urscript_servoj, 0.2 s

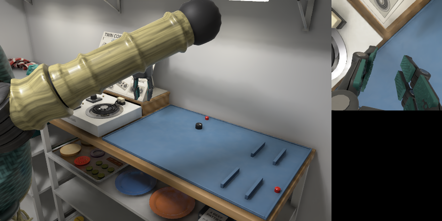R joints 117 32 63 107 -71 -72 36, 704 -60 990, 0 0 -100, 51 -86 0, 43. Torso joints 615. Base. Camera -146 -884 1444, 71 58 -41, 63 -77 0
servoj([2.0365, 0.5589, 1.0959, 1.8643, -1.2440, -1.2644, 0.6310])
rq_move(156)
set_torso([0.615])
set_base([0.000, 0.000, 0.0000])

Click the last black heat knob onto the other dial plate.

servoj([2.0520, 0.6181, 1.0596, 1.8489, -1.2466, -1.2735, 0.7001])
